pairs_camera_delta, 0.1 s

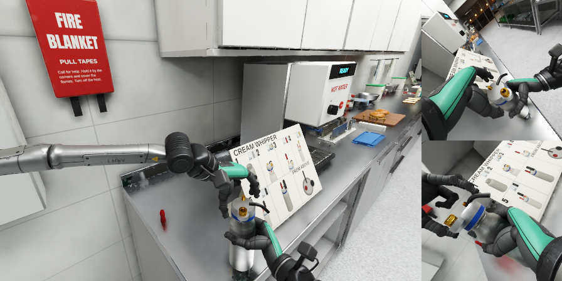R 61 231 535, -92 -12 38, 39 -37 84, 38, tips 16 14 123, 21 70 124, 5 66 125, -12 69 121, -27 80 109. L 73 153 494, 22 88 43, -80 41 -44, 80, tips 15 1 124, 24 -95 126, 6 -94 125, -10 -40 65, -21 -39 59. Base. Camera 536, -1 -92 -39

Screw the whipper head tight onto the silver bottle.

R: position x=-1 y=+0 z=+0 rotation rx=-0.1 ry=+0.1 rz=-0.2 grip=-15 thumb thumb_x=+2 thumb_y=+27 thumb_z=-5 index index_x=-1 index_y=-17 index_z=-4 middle middle_x=+0 middle_y=-9 middle_z=-4 ring ring_x=+0 ring_y=-6 ring_z=-2 little little_x=+0 little_y=-1 little_z=+0 | L: position x=-8 y=-21 z=+22 rotation rx=+9.4 ry=+0.3 rz=-10.2 grip=+1 thumb thumb_x=+0 thumb_y=+0 thumb_z=+0 index index_x=+0 index_y=+0 index_z=+0 middle middle_x=+0 middle_y=+0 middle_z=+0 ring ring_x=+0 ring_y=+0 ring_z=+0 little little_x=+0 little_y=-1 little_z=-1 | base forward=+0 left=+0 turn_left=+0.0
